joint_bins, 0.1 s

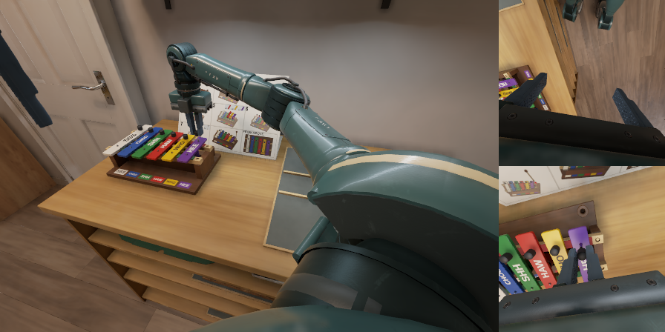R joints 89 40 -72 54 -101 105 76, 586 -370 144, -1 0 -100, -90 -44 1, 15. L joints 144 11 -102 83 -38 97 -111, 353 -2 369, 0 0 -100, 0 100 0, 110. Torso joints 343. Base. Head -48 38. Camera 87 -64 443, 52 -59 -62, -75 -67 0

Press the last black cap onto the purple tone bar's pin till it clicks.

128 128 128 128 128 128 128 19 128 128 128 128 128 128 128 255 128 128 128 128 128 128
